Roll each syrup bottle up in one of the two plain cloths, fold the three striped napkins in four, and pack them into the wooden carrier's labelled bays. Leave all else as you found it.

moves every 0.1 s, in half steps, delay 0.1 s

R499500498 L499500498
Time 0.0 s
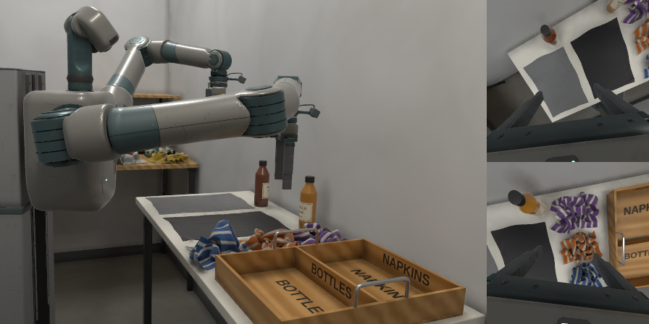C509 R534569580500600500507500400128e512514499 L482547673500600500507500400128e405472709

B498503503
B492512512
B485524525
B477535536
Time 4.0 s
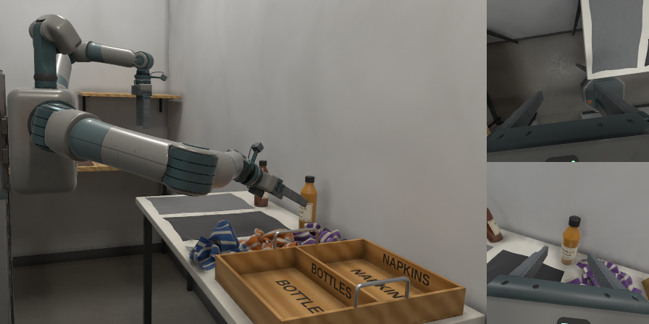C509 R548588607573545552558500418100e475547491 L403547737500600500539500408128e319472745

hold
hold
R501500498
hold
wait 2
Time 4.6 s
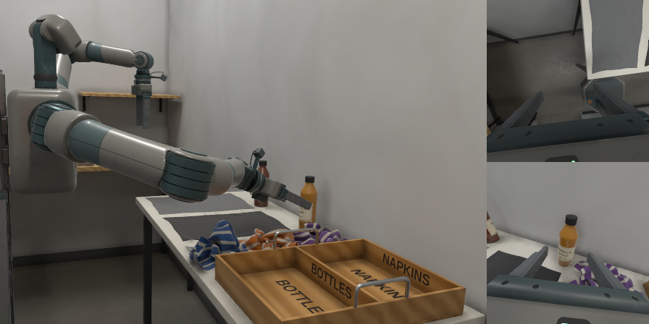C509 R549589606574542553558500419100e475549491 L403547737500600500539500408128e319472745

hold
hold
R496500499
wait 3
R507504504500500500496
R516510510
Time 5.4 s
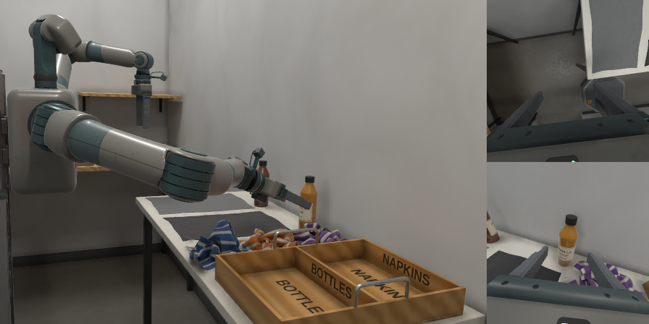C509 R549589606574542553558500419100e475549491 L403547737500600500539500408128e319472745

R524514519500500500496
R531518525
R536520528500500500496
R538522529
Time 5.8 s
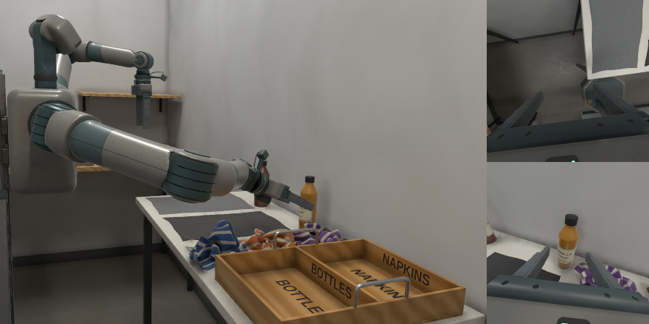C509 R553591610574542553558500419088e477550496 L403547737500600500539500408128e319472745

R538522527500500500496
R535522526
R529518522501500498496
R523514516
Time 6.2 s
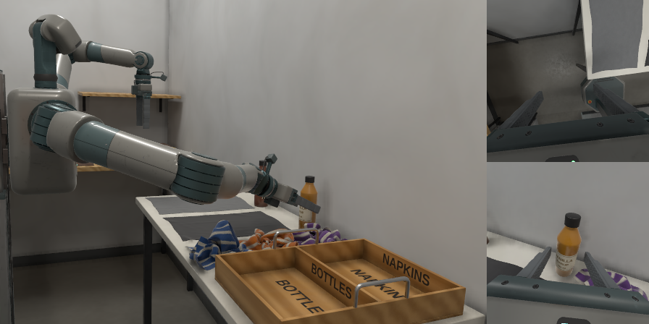C509 R560595615573543553558500419080e480553502 L403547737500600500539500408128e319472745

hold
R505502503
hold
R498500499500500500495
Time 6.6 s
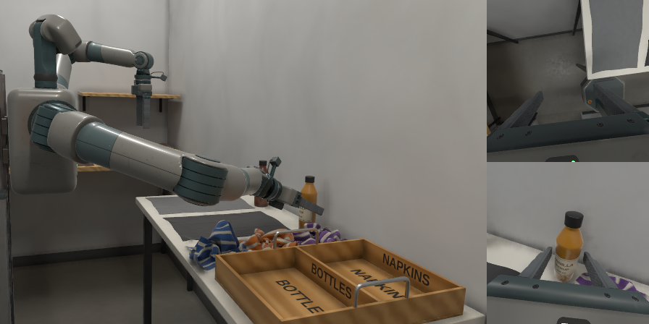C509 R562596616574542553558500419080e481553503 L403547737500600500539500408128e319472745

hold
R498500499500500500495
hold
R498500499500500500495
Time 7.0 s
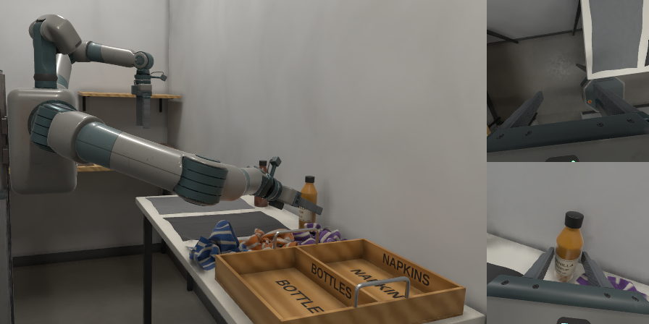C509 R562596617574542553558500419070e481553504 L403547737500600500539500408128e319472745

hold
R498500499500500500495
hold
R499500498500500500495
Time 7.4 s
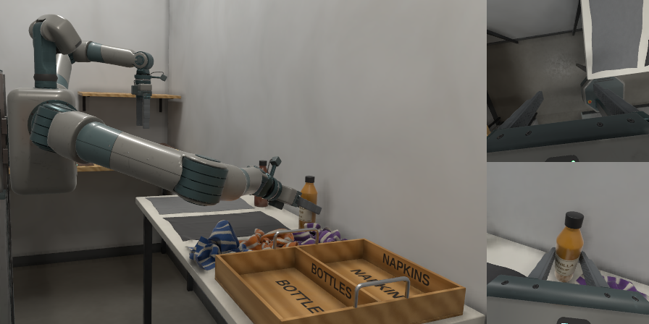C509 R562596617574542553558500419060e481553504 L403547737500600500539500408128e319472745

hold
R501500498500500500495
hold
R501500498500500500495
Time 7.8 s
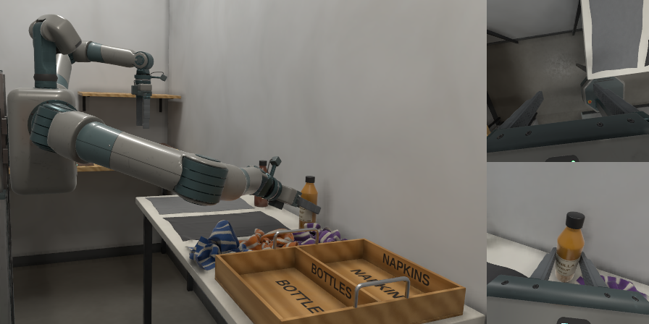C509 R562596617574542553558500419054e481553504 L403547737500600500539500408128e319472745

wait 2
R492484498
R485466500
R479446503
R474440504e501464488
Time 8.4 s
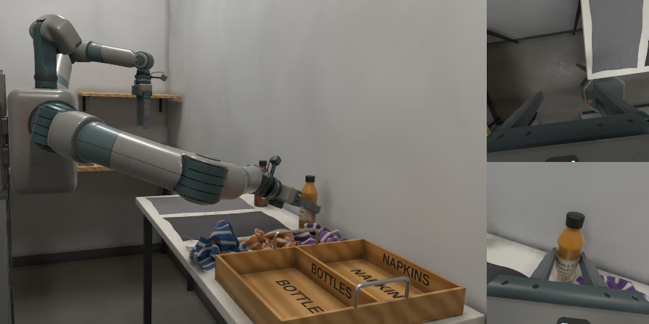C509 R562595616574543553558500419054e481552503 L403547737500600500539500408128e319472745

R471450501
R469468500500502500500
R468480502501504502500
R468488502502506507500
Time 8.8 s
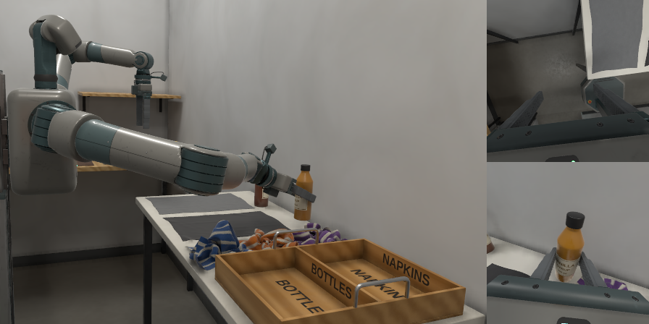C509 R557586617574543552558500418054e481547501 L403547737500600500539500408128e319472745

R468490502504508509500
R466494503505512514500
R464494503506514516500
R462496502508516519500
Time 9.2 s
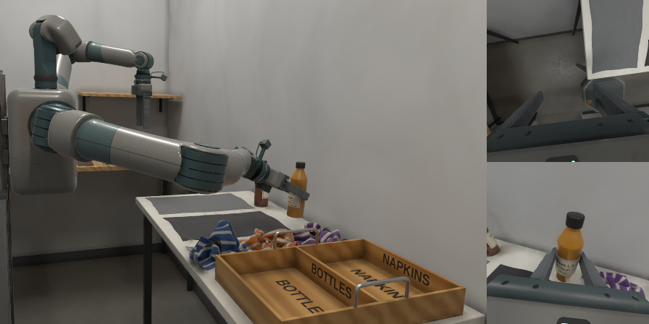C509 R552585617574546550554504416054e481546502 L403547737500600500539500408128e319472745

R462498502507518520500
R460498502508520525500
R458498503509522527500
R458498501509524527500
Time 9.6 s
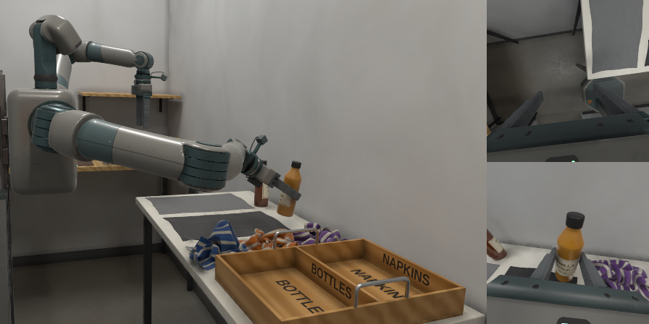C509 R546585618572553544544514411054e483545504 L403547737500600500539500408128e319472745

R456498503511526530500
R456498503511526530500
R456500503510528532500
R454502502510528534500
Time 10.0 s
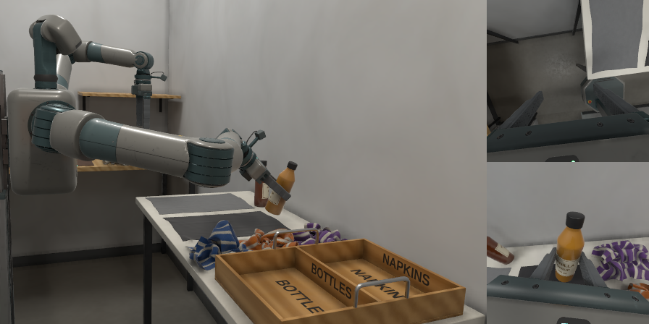C509 R538585618567565536524527407054e485544510 L403547737500600500539500408128e319472745

R454502502512528534500
R453502504512528534500
R453500504512530534500
R451500504512530534500
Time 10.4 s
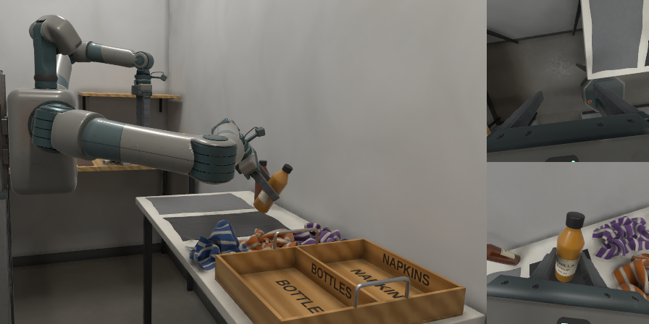C509 R531586619558576530501535406054e487543515 L403547737500600500539500408128e319472745

R451500504512528534500
R451500504512528534500
R452500502510528532500
R452500502510526532500
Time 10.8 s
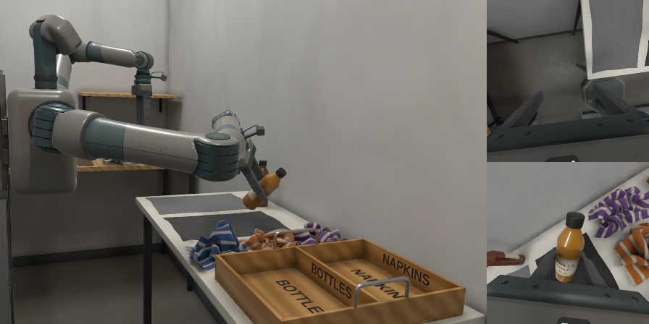C509 R523586619546585526478539411054e488542519 L403547737500600500539500408128e319472745

R453500504511526530500
R454500502509524529500
R454502502509524529500
R452502502509524529500e501502504
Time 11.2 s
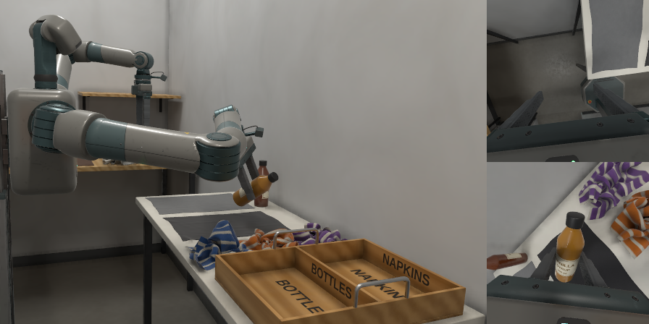C509 R516586620535590524460538417054e489543520 L403547737500600500539500408128e318472745

R450504503511526530500e500502500
R447506505510526532500
R445510504512528534500
R443512504512528534500
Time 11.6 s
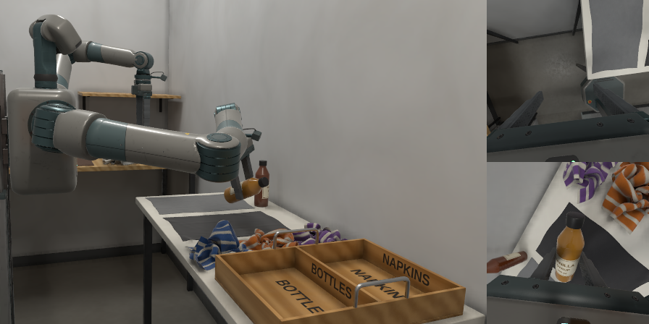C509 R507588620520595525439532428054e489544521 L403547737500600500539500408128e318472745

R443512504512530534500
R443514504512528534500
R445516504512528534500
R448516503510528532500
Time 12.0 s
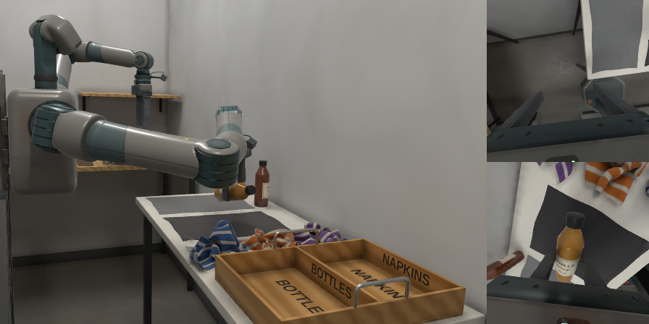C509 R497590621505595529422522442054e488548519 L403547737500600500539500408128e318472745

R450518501508526531500
R452518502509524529500
R456520503510520525500
R462520502508518523500
